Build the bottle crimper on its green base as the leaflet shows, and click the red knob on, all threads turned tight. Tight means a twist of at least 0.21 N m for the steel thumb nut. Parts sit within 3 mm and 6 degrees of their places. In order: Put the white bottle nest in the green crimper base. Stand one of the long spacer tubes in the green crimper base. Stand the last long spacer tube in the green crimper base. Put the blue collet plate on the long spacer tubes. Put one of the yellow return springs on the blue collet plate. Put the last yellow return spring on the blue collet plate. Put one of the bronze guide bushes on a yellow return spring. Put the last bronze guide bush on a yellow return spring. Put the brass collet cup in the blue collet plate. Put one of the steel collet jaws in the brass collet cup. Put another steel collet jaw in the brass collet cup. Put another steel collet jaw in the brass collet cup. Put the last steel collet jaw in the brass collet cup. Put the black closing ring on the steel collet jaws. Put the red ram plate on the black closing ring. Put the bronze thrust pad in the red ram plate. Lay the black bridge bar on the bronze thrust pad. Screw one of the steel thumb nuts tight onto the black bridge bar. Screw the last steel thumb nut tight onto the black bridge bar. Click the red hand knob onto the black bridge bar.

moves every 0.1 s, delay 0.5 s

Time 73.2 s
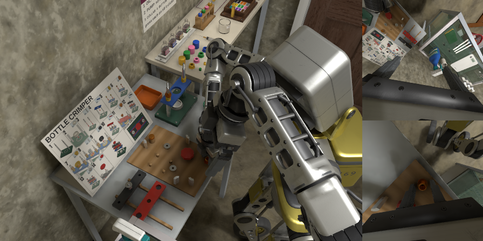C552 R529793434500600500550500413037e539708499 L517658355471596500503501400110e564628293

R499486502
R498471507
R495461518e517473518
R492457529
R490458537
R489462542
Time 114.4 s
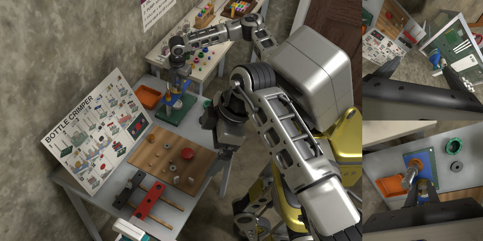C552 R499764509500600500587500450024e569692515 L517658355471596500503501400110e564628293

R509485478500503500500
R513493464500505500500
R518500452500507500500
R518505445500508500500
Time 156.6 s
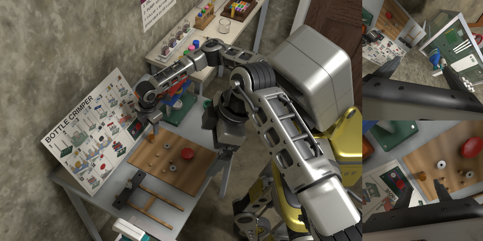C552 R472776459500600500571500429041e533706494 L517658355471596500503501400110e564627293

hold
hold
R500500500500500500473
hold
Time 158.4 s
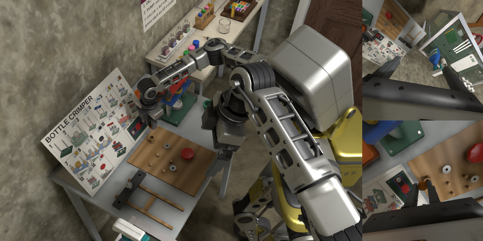C552 R473774466500600500571500429023e535706497 L517658355471596500503501400110e564627293

R515467539
R520471537
R527481530
R533493522
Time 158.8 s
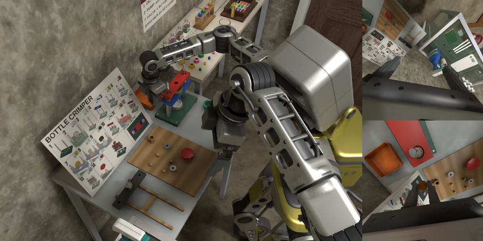C552 R475757483500600500571500429023e543698504 L517658355471596500503501400110e564628293

R534505516
R530514511
R519518506
R509517503
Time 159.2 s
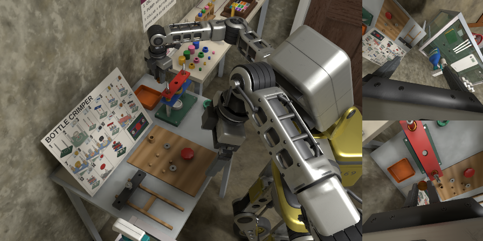C552 R482743500500600500571500429023e552692510 L517658355471596500503501400110e564628293

R503510501
hold
hold
R500503499
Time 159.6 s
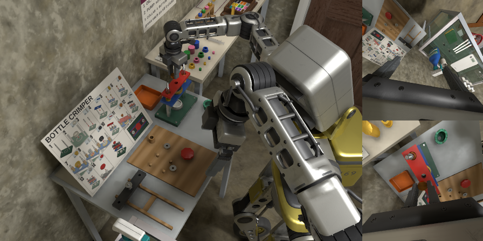C552 R496746506500600500571500429023e567691515 L517658355471596500503501400110e564628293

R499506499
R499508499
R500509500
R500509500
R500508500
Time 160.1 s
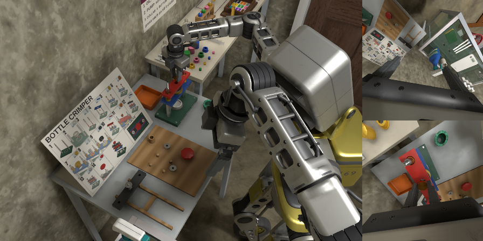C552 R498750507500600500571500429023e569691515 L517658355471596500503501400110e564627293

hold
R500501500
hold
hold
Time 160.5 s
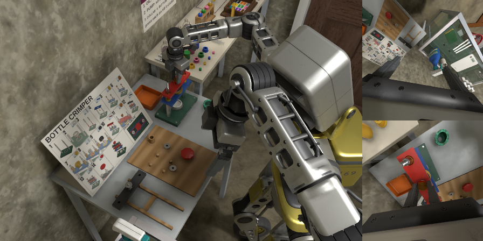C552 R497753506500600500571500429023e569691515 L517658355471596500503501400110e564627293

R500500500500500500529
hold
hold
hold
R499496499
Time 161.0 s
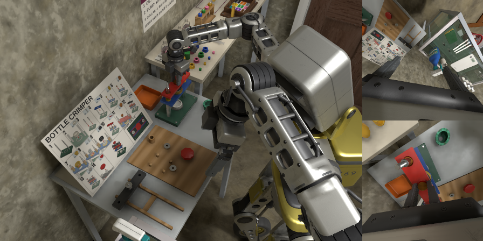C552 R497755506500600500571500429023e569691515 L517658355471596500503501400110e564627293

R498488497
R492486487500499500500
R483490473
R475495461500498500500
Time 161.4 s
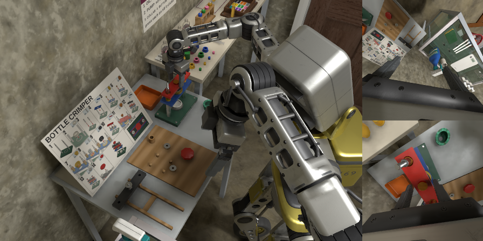C552 R497755506500600500571500429052e569691515 L517658355471596500503501400110e564628293

R469499453500497500500e461506487
R467502449500497500500e458505483
R467504448500496500500e458507479
R468506448500496500500e458507475
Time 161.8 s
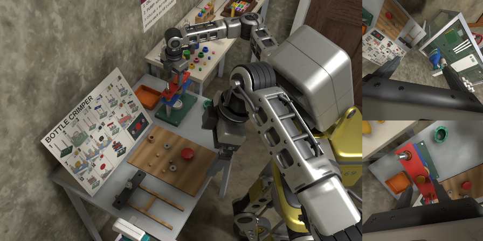C552 R496752504500600500571500430052e567691515 L517658355471596500503501400110e564627293

R469507448500496500500e459507471
R470508447500496501500e461507468
R473511446500495501500e464507465
R476513446500495500500e467508462
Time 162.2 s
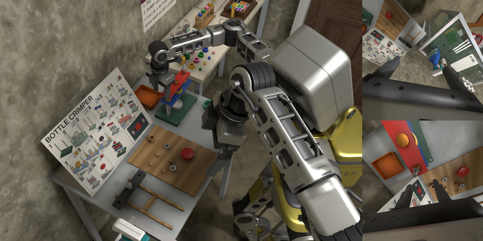C552 R481751481500600500574500433052e551694509 L517658355471596500503501400110e564628293

R479515445499496500500e469508459
R481518444500496501500
R484519444500496501500
R488521444500496500500
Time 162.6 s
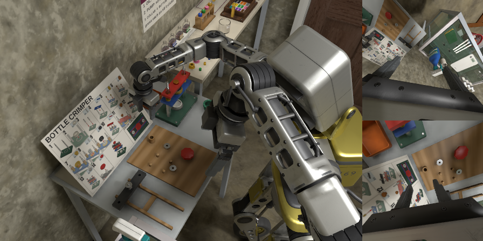C552 R468754458500600500578500438052e532697496 L517658355471596500503501400110e564628293

R490523445500496500500
R493524448500497501500
R495522453499497501500
R498518462
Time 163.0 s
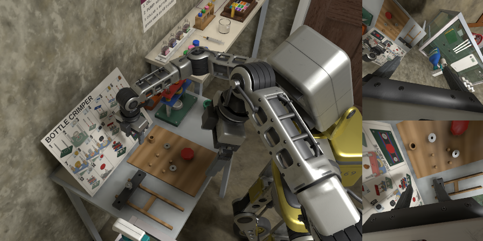C552 R459762433500600500583500444052e519701478 L517658355471596500503501400110e564628293

R499513472500499501500
R500509484
R500504494
R499500499
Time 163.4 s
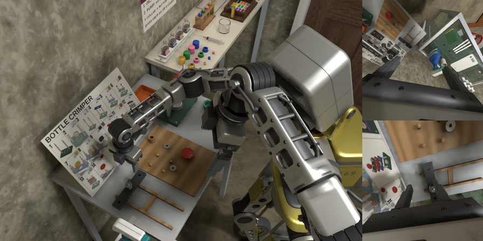C552 R455770412500600501585500447052e512706456 L517658355471596500503501400110e564628293

hold
hold
R500509500
R500519501
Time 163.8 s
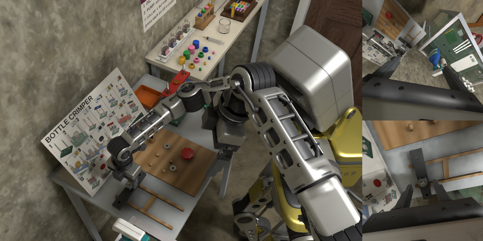C552 R455777399500600500586500449052e511709443 L517658355471596500503501400110e564628293

R500525501
R500525500
R500521500
R500515500
R500508500500500500500
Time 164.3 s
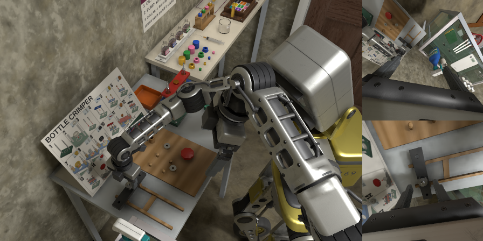C552 R454778399499600500586501449052e511710442 L517658355471596500503501400110e564628293

hold
hold
hold
R500500500500500500470
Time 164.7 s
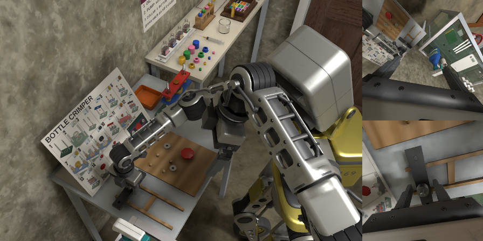C552 R455789399500600500586500449052e513715437 L517658355471596500503501400110e564628293

hold
hold
hold
hold
hold
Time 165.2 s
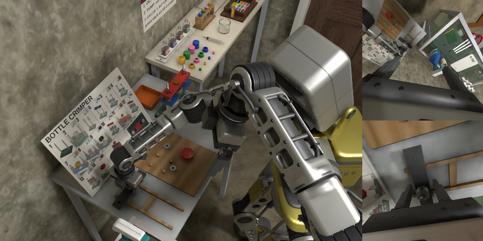C552 R455791399500600500586500449052e513716436 L517658355471596500503501400110e564628293

R500490500e497492506
R501480502
R506472511
R513469520
R520466531
R526464538
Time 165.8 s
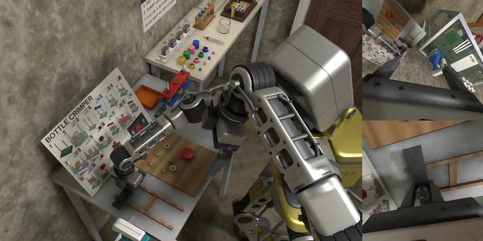C552 R455791399500600500586500449034e513716436 L517658355471596500503501400110e564628293

R529464542e513482559
R529465543
R529466543
R529466543
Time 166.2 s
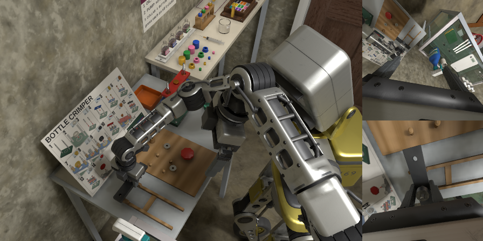C552 R457780404499600500586501449034e512711449 L517658355471596500503501400110e564627293

R529468545
R528469546
R527471548
R524473550
